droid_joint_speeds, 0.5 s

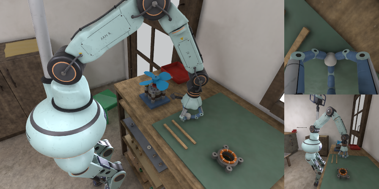R joints 28 43 101 7 30 -45, 433 -241 12, 0 0 -100, 98 21 0, 25, tips 0 -23 132, 16 8 132, -18 9 133. Torso joints 282. Base. Camera -101 -642 666, 42 65 -63, 85 -53 1

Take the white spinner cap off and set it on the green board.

[0.01, -0.26, 0.04, -0.04, 0.22, 0.03, 0.64, 0.000, -0.022, 0.005, 0.026, 0.017, 0.005, -0.025, 0.016, 0.004, 0.000, 0.000, 0.000, 0.000]
